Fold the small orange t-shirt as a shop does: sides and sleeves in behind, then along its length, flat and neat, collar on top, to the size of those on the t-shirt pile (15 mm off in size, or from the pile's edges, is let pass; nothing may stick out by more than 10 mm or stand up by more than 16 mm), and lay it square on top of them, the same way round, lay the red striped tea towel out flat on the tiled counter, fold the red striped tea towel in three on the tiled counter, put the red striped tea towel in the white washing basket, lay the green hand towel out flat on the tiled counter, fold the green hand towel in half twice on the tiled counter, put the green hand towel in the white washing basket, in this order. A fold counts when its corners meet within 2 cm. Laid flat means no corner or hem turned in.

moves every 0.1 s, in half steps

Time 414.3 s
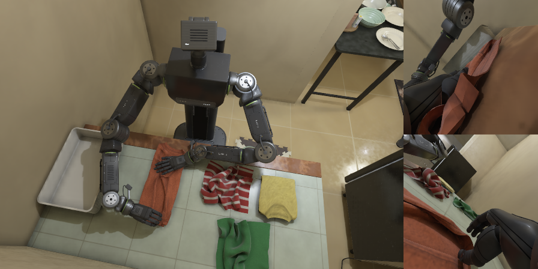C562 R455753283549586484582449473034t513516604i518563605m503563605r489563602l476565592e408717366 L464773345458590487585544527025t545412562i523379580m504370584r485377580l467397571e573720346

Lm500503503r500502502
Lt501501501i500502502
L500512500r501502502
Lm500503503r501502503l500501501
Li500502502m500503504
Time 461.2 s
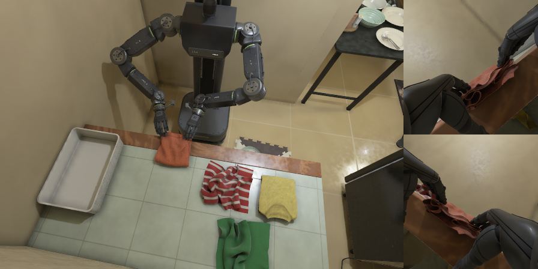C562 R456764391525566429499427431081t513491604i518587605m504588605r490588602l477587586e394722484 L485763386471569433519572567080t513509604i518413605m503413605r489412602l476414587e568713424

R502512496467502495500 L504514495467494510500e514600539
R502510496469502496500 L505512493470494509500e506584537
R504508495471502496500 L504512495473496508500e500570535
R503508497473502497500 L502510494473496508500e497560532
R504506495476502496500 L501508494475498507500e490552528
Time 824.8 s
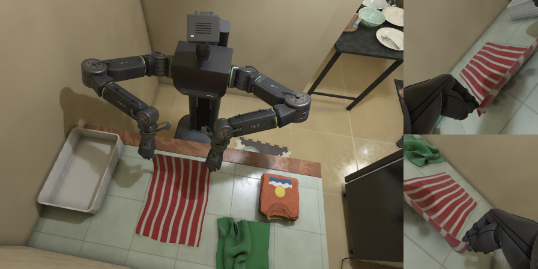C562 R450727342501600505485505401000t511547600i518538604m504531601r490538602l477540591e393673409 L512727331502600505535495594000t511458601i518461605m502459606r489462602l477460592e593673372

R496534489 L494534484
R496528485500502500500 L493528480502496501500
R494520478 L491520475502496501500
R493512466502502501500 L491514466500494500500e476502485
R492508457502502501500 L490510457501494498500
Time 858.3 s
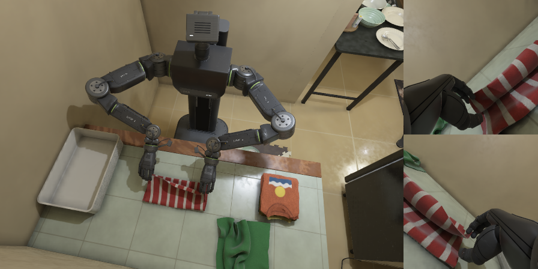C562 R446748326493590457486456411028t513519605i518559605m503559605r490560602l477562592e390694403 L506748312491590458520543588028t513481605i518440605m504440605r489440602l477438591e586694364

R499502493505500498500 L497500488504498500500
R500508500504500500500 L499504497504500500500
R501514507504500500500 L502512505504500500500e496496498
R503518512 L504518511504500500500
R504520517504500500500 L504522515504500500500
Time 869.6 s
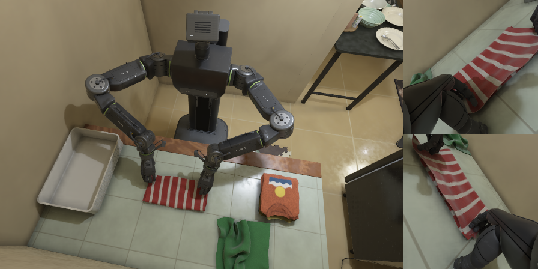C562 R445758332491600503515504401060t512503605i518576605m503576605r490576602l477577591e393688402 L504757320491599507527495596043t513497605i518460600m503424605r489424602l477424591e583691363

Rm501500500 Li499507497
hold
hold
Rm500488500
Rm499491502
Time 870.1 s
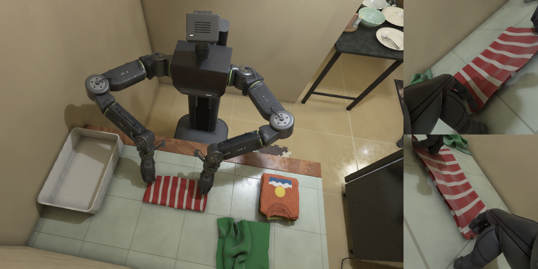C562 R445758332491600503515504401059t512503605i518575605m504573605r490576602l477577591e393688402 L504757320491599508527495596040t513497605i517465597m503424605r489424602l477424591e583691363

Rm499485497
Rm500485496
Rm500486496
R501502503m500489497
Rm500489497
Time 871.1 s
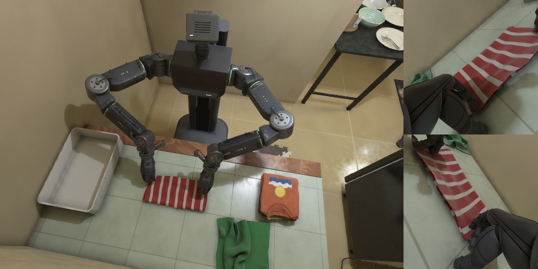C562 R445758332490599503515504401040t513503605i517575605m504536596r490576602l477577591e393688402 L504757320491599508527495596040t513497605i517465597m503424605r489424602l477424591e583691363

hold
hold
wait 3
R501494503 L501494503
R500484504 L500486504
R501474507 L501476507
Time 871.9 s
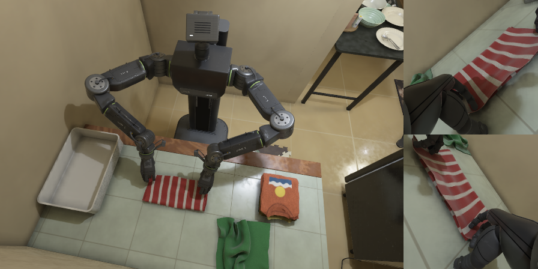C562 R445757333490599503515505401040t513503605i518575605m504536596r490576602l477577591e392687402 L504756320491599508527495596040t513497605i517465597m503424606r489424602l477424591e583691363

R502470510501504498500 L501470509499500497500
R505468513499508497500 L501470513497498497500
R511470515498510495500 L501472518495498496500
R516472518496512494500 L501474524495498496500
R520474519496514494500 L502474527493498495500
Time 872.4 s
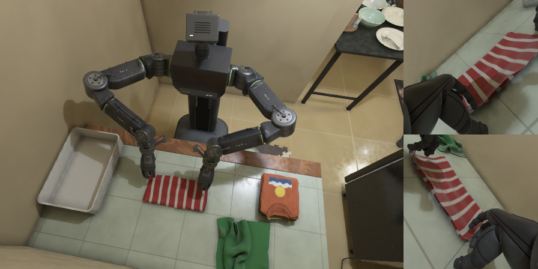C562 R447751335494600503509503400040t513503605i518575605m504536596r490576602l477577591e392685404 L504751323494600505526497597040t513497605i517465597m503424606r489424602l477424591e584688364

R525476522496514494500 L499476532493500495500
R527478523496512494500 L500480535495500496500
R527484523498510495500 L498484534495500496500
R525488522498510495500 L500488530497498497500
R518494514 L499492522e497488501
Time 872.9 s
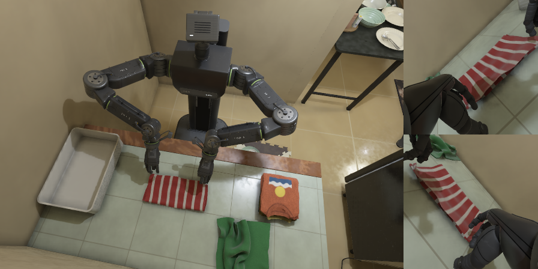C562 R453747339498600501500501400040t513503605i518575605m504536596r490576602l477577591e392684404 L504747329496600501525500597040t513497605i517465597m503424606r489424602l477424591e585685365

L501496513
hold
hold
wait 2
L499498502498500499500
hold
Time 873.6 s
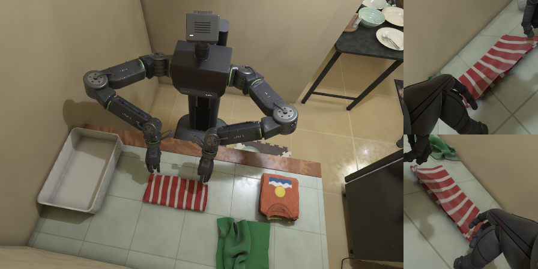C562 R453747340498600501499501400040t513503605i518575605m504536596r490576602l477577591e392684404 L504747330497600501525499597040t513497605i517465597m503424606r489424602l477424591e584684365

hold
hold
hold
R501498503
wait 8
R494500499501500503500t500505500i500496500m499514506r500495500l500498501 L506500496501500498500t500495500i501485506m500506500r500505500l499501500
R487500494501498503500m499533510 L511500489500502496500i501465508
R480500491502498505500e502494501 L515500485499502491500
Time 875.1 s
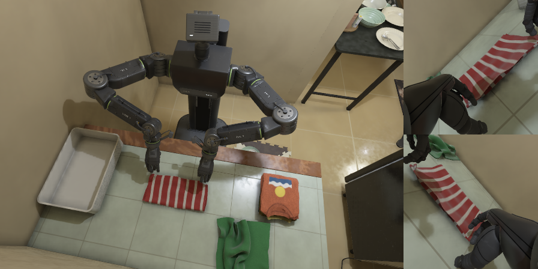C562 R452747339497600501499501400042t513507605i517572605m503551602r490573602l477576591e392684404 L505747330498600501525499597043t513494605i518449604m503428606r489428602l477426592e584684365

R479500489501498507500m500520503 L517500481499502491500i500480502l500499500
R479500489501498507500 L515500480500502489500
R480502487501496507500 L514500478498502488500i500498500l500499499
R480504485501496507500 L509502478498502488500l500499499
R483506484501496509500 L505504478498502488500
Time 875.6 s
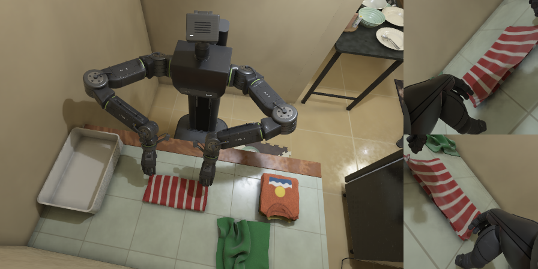C562 R448748336493600502502502400050t513508605i517571605m503571605r490572602l477575592e392683404 L508747325506600501526498596050t513493605i518429605m503429606r489429602l477427592e583683365

R488508482 L501508478498502490500l500501500
R491512481 L496512479499502493500
R494516482 L494516482
R496520489 L497520488
R498522495 L499524493
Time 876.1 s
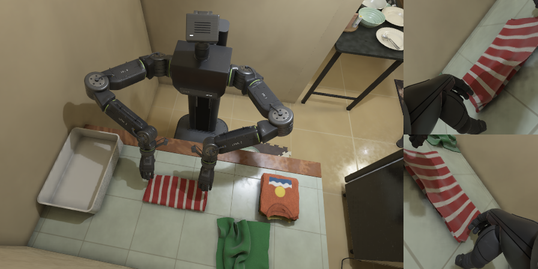C562 R446750333490599503503503400050t513508605i517571605m503571605r490572602l477575592e393685402 L507750321511599500527497596050t513492605i518429605m503429606r489429602l477427592e580684363

R500522500 L501524498
R501522503 L501524503
R501520503 L500522504e491504496
Le493502497
R501506503
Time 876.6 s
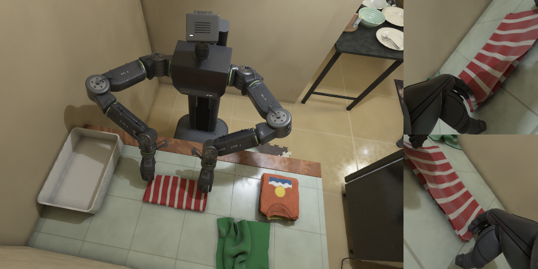C562 R445755332490599502503503400050t513508605i517571605m503571605r490572602l477575592e394687401 L507755320511599500527497596050t513492605i518429605m503429606r489429602l477427592e579686362

hold
hold
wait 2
R501500503 L501502503
R501504503 L501504503
R501506503 L501508503500498500500
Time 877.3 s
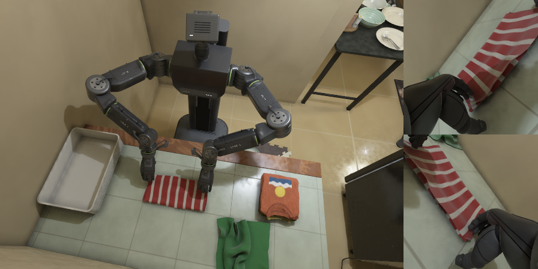C562 R446756332490599502503503400050t513508605i517571605m503571605r490572602l477575592e394687401 L507756320511599500527497596050t513492605i518429605m503429606r489429602l477427592e579687362

R501508503 L501508503
R500508504 L501510503
R500510504501500503500 L501510503
R501508503 L501510503498500499500
R501508503
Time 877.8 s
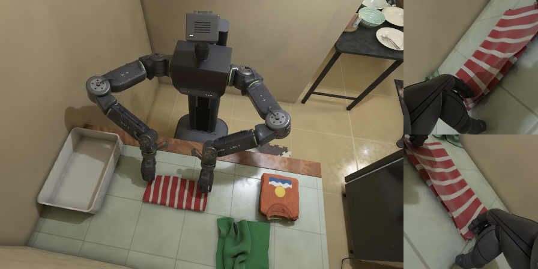C562 R446758333489599503503503400050t513508605i518571605m503571605r490572602l477575592e394688401 L507758320511599500526497596050t513492605i518430605m503430606r489429602l477427592e579688362

R501504503500500500500 L501504503
R499498502 L500498500
R500498500 L500498500m500500499
Ri500499500
hold
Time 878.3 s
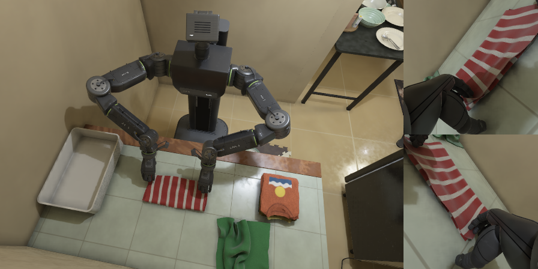C562 R446758333489599503503503400050t513508605i517571605m503571605r490572602l477575592e394688401 L507758320511599499527498596050t513492605i518430605m503430605r489429602l477427592e578688362

hold
hold
Ri501499500
R501502503 L501502503
Li500499500
R501504503
hold
R499504502
Ri500499501
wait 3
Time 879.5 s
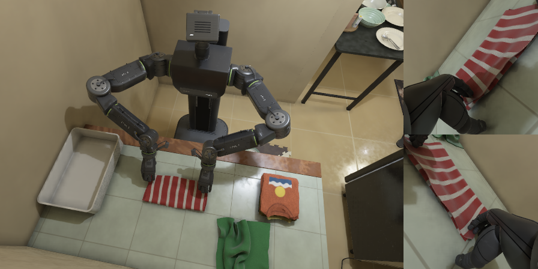C562 R446758333489599502503502400050t513508605i518570606m503571605r490572602l477575592e394689401 L507758320511599499527498596050t513492605i518429605m503430605r489429602l477427592e578688362

Lm500509501
Lm499507503
Ri499500500 Lm499507502
Lm500508502
Lm500509501
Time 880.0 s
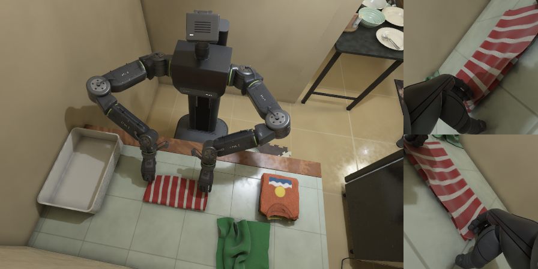C562 R446758333489599502503502400050t513508605i517570606m503571605r490572602l477575592e394689401 L507758320511599499527498596046t513492605i518429605m502438607r489429602l477427592e578688362

Ri500500499 Lm500510500
Lm501511498
Lm501510498
hold
hold
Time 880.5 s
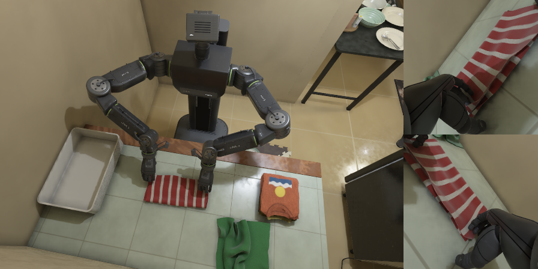C562 R446758333489599502503502400050t513508605i517570605m503571605r490572602l477575592e394689401 L507758320511599499527498596038t513492605i518429605m504453606r489429602l477427592e578688361

Ri500500501
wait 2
Rm500492500
Rm500492502
Rm500493502
Ri500501500m500492502
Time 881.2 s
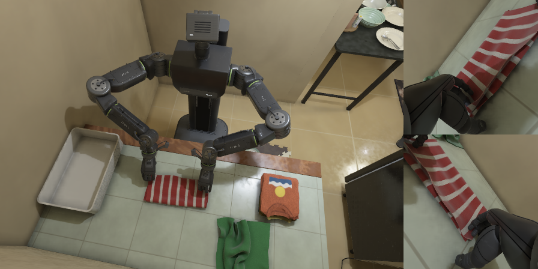C562 R446758332489599502503502400047t513508605i517570606m503565607r490572602l477575592e394689401 L507758320511599499527498596038t513492605i518429605m504454606r489429602l477427592e578688362

Ri500501500m500491500
Rm500490499
Rm500489499
Rm500489498
Rm500489498
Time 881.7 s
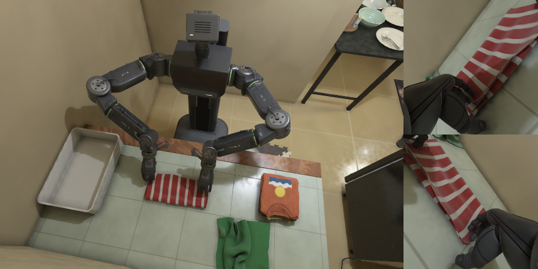C562 R446758332489599502503502400040t513508605i518570605m503552607r490572602l477575592e394689401 L507758320511599499527498596038t513492605i518429605m504454606r489429602l477427592e578688362

Rm501492498
hold
hold
R499504502501500498500 L502500501502500501500
R499504502499500491500 L502502501501500507500
R497504503498502484500 L504502500502500516500
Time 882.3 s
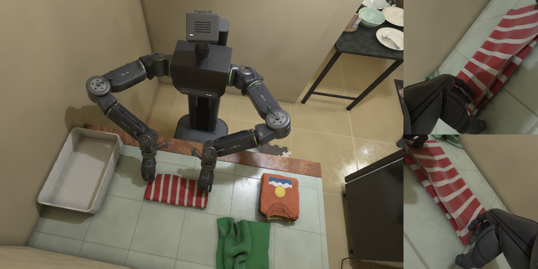C562 R446758333490599502503502400037t513508605i518570605m504546605r490572602l477575592e393689401 L507758320510599500527498596038t513492605i518429605m504454606r489429602l477427592e579688362

R495504502499502478500 L504504500501500522500
R497502503498500475500 L506504501502498525500
R495502502498500475500 L506504502502498525500
R497504503497500477500 L504504502503500523500
L504504502502500516500
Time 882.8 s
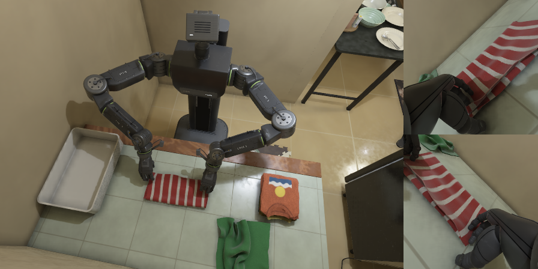C562 R445758333507600500503499400037t513508605i517570605m504546605r490572602l477575592e389692406 L508758320493600501526501596037t513492605i518429605m504455605r489429602l477427592e586692364

R499504502
L501506503
R499506502
hold
hold
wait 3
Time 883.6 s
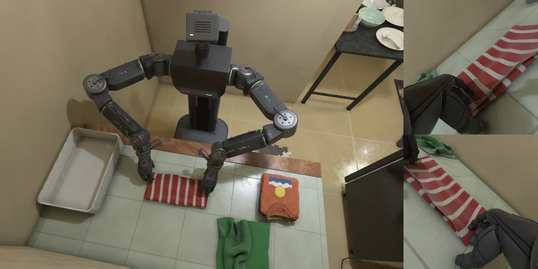C562 R445758333510599499503498400037t513508605i518570605m504546605r490572602l477575592e388693407 L508758320490599501526502596037t513492605i518429605m504456604r489429602l477427592e588693365

R501498503 L499498502t500497500i500503500m500481502r500502500l500502500
R501494503 L499490502t500499500i500501500m500467500r501500500l500499500
R502488501 L499488502502500496500m500465499l500499500
R502482501 L499490502501500492500t500501500i500499500m500475497r500499500
R503478503499504502500 L499492502501500487500m500495499
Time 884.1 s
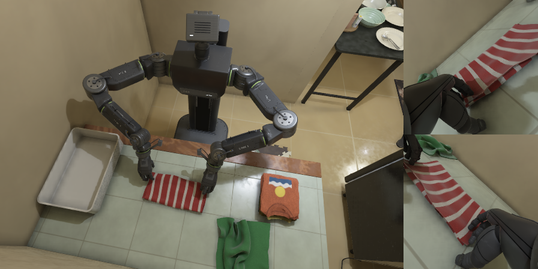C562 R445757333510599499503499400038t513508605i518571606m504546605r490572602l477575592e388693407 L508757320493600502526500596054t513491605i518430605m504419603r490429602l477427592e587692365

R503480503499506502500 L498494504499502487500m500507502
R507482503500508504500 L500496504500500485500m500510502
R511484505500508504500 L499498506500500485500m500507501
R513484506499508506500 L500498504501500483500
R515484506499508506500 L499498506501502483500
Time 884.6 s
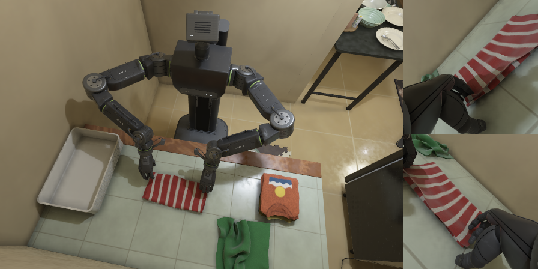C562 R447753333508600499497499400038t513508605i518571606m504546605r490572602l477575592e389691406 L508756321503600502526497596050t513492605i518430605m504429605r489429602l477427592e583689363

R517486507499508506500 L499498508501502483500
R519486506499506506500 L499498508501500483500
R521488507500506504500 L498498510500500485500
R521490507500506504500 L499498513500500485500
R521490507502506505500 L500498515500502485500
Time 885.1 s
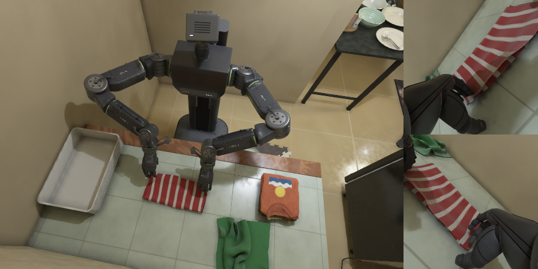C562 R450751334504600498492499400038t513508605i518571606m504546605r490572602l477575592e391689403 L508756322515599503526494596050t513492605i518430605m504429605r489429602l477427592e578687362

R523492508500506504500 L499498517500502485500
R521492507500506504500 L500500515501502487500e480490496
R519494506500506504500 L500500515500500489500e482488497
R514496504
hold
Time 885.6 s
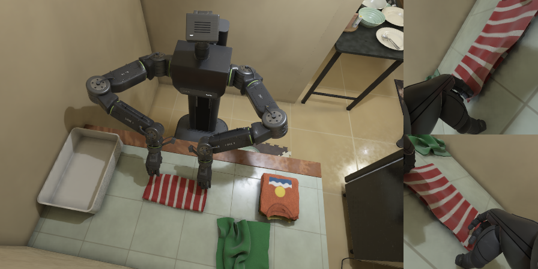C562 R454750335500600499488499401038t513508605i518571606m504546605r490572602l477575592e395687400 L508756325523597503526491596050t513492605i518430605m504429605r489429602l477427592e575685361

hold
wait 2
L501500503
L501504503
L501508503
L501510503
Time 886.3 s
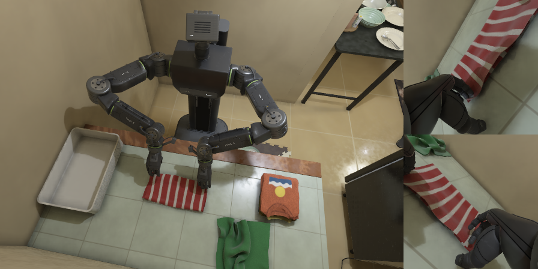C562 R454750335500600499488499401038t513508605i518571606m504546605r490572602l477575592e395687400 L508757325523597503526491596050t513492605i518430605m504429605r489429602l477427592e574685361

L502510501
L504510502
L504508502
L504504502
Li501499500
hold
L501504503
Li500499501
hold
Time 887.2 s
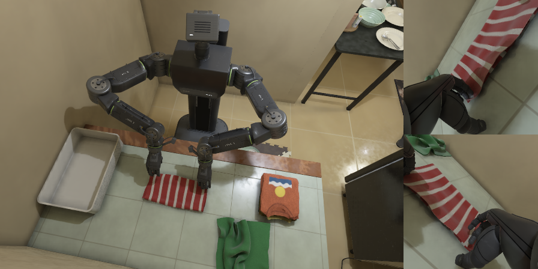C562 R454750335500600499488499401038t513508605i518571606m504546605r490572602l477575592e395687399 L508757325523597502526492596050t513492605i517430605m504429605r489429602l477427592e574686361

hold
hold
Lm500510501
Lm499509501
Lm500510501
Lm500509499
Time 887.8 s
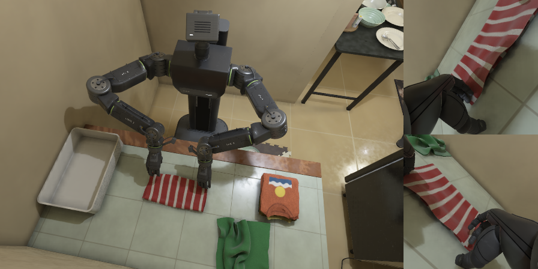C562 R454750335500600499488499401038t513508605i518571606m504546605r490572602l477575592e395687399 L508757325523597502526492596044t513492605i517430606m503440606r489429602l477427592e574686361

Lm500507499
hold
hold
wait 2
L504506502503500503500
L506506502502500512500
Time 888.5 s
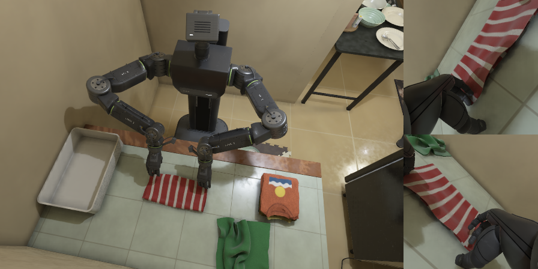C562 R454750335500600499488499401038t513508605i518571606m504546605r490572602l477575592e395687399 L508757325522598502526492596041t513492605i517430606m503445605r489429602l477427592e575686361

L506506502502500520500
L507506503501500524500
L507506503502500527500
L507506503502500527500
L506506502502500527500
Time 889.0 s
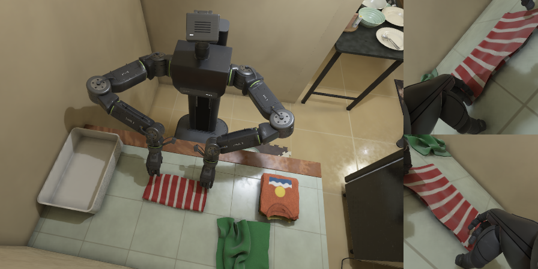C562 R454750335500600499488499401038t513508605i518571606m504546605r490572602l477575592e395687399 L508758325506600502527496596042t513492605i517430606m503445605r489429602l477427592e583689363

L506506502502500527500i501499500
L506506502501500522500
hold
L501504503501500507500
L499504502
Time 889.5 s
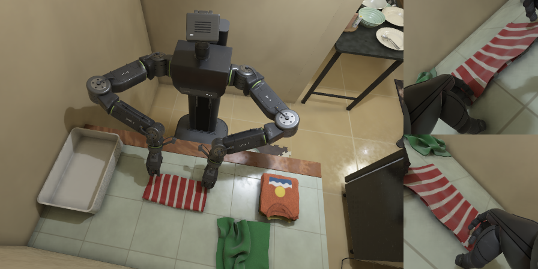C562 R455750335500600499488499401038t513508605i518571606m504546605r490572602l477575592e395687400 L509758325492600502527500596042t513492605i518429606m503445605r489429602l477427592e589693365

L499506502
hold
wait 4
L501494503
L501482503
L498472504501500498500
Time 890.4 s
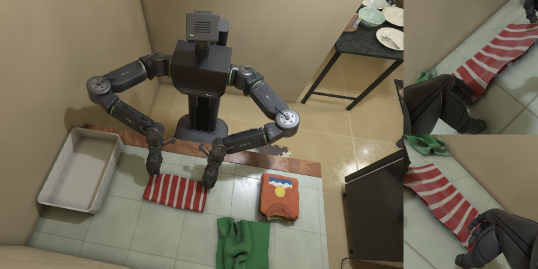C562 R454750335500600499488499401038t513508605i518571606m504546605r490572602l477575592e395687399 L509758325492600502527500596042t513492605i518429606m503445605r489429602l477427592e590692366

L496466505499498497500
L488466508498498495500
L480468511497498492500
L470472515497498492500
L462476518497498492500
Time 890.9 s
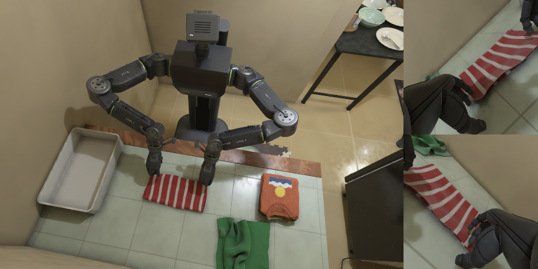C562 R454750335500600499488499401038t513508605i518571606m504546605r490572602l477575592e395687400 L505751327496600501526500597042t513492605i518429606m503445605r489429602l477427592e586689365

L459480519497498492500
L462484518497498492500e454482485
L473492512e465486489
L486496507
hold
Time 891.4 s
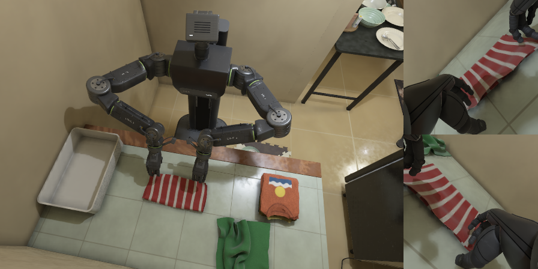C562 R454750335500600499488499401038t513508605i518571606m504546605r490572602l477575592e395687400 L499748329500600499525501597042t513492605i518429606m503445605r489429602l477427592e578686362

hold
hold
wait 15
R496498500t500505500i500495500m500518500r500495500l500495500 L504500495t500495500i500504500m500491500r500505500l500505500
R493500497498502499500l500490500 L510500487497500501500
R490500493497504501500t500505500r500495500l500496500 L513502480i500504500r500505500l500504500
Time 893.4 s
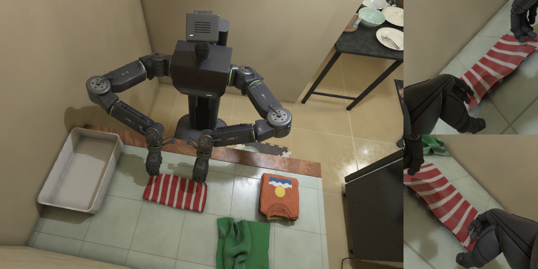C562 R454750335500600499488499401039t513512605i517567606m504559606r490568602l477569592e395687400 L500748328500600499525501597041t513489605i518432606m503439605r489433602l477431592e579686362

R488502493497506501500t500501500i500500499m500504500r500496500l500497500 L514502478497500501500t500499500i499500500r500503500l500503500
R488504493496506500500t500506499i500498499m500499499 L512504477497500503500t500492499i499503500m500502500r500502500
R490508493496506500500t500502500i500499500m499500500e501502498 L509508478495500502500t500498500i500503500m501500500
R492508494496506500500t500508499i500496500m500498500 L509510480t500493499i500505499m500501500
R493510495t500499500i500498500m500501500 L504512485496500500500t500502500i500502500m500499500
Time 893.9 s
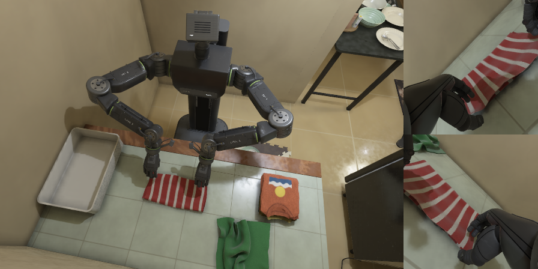C562 R451751333500600496484496401035t513516604i517565605m503563605r490564602l477566592e395688400 L502750324499600497525503597034t513484604i518435606m504437605r489435602l477434592e581687362

R497510497497504501500i500499500 L503514488
R499514497 L499516493497500501500i500499500m500499500
R499514497 L500518496
R498514499 L499518497
L501512498
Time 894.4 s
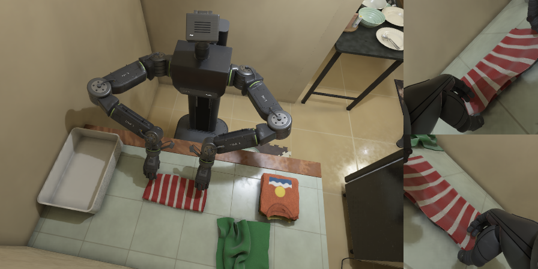C562 R451754332499600495482495402035t513515604i517563605m503564605r490564602l477566592e395689399 L502754321499600495525505597036t513485604i517436605m503436605r489435602l477434592e580690362

L500506500
hold
hold
hold
R500500500 L500500500
R501504498 L499502497
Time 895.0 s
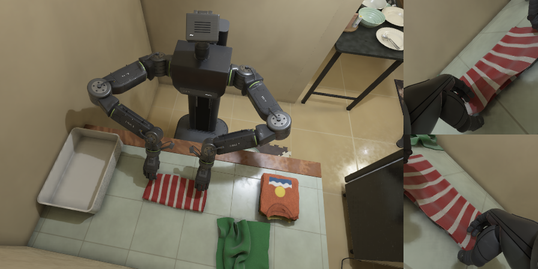C562 R451754331499600495482495402036t513515604i517563605m503564605r490564602l477566592e395690399 L502755320499600495525505597036t513485604i517436605m503436605r489435602l477434592e580690362

R500506496 L498506495
R500508496 L499508493
R500510496 L501510494
R501512498 L500510496
R500512500 L501510498
